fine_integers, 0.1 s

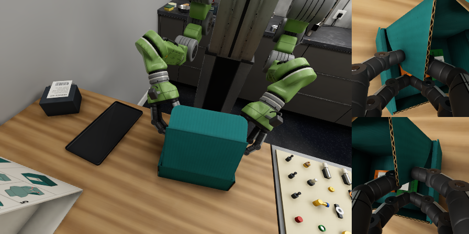R 565 -132 1018, 48 45 -75, 25 -89 -38, 0, tips 20 -6 147, 18 8 146, -18 4 146, -18 -6 146. L 551 64 1016, 56 -35 -75, -8 -92 37, 1, tips 19 3 145, 18 -14 146, -18 -6 147, -18 6 147. Base. Camera 879 -53 1427, -67 -15 -73, -30 95 9
56491,-13240,101813,-25756,-1945,-7625,0,1974,-559,14678,1842,815,14592,-1842,357,14621,-1842,-592,14557,55068,6374,101634,26211,513,8339,91,1851,328,14498,1842,-1363,14557,-1842,-559,14672,-1842,569,14671,0,0,0

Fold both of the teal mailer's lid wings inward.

56977,-12913,101640,-25758,-1606,-7793,0,1857,1911,13144,1542,-2694,12388,-1842,-2940,12289,-1842,2526,12448,56242,6704,101468,26063,73,8255,0,1851,-372,14198,1842,37,14058,-1842,1041,13872,-1842,-1031,13871,-23,6,4
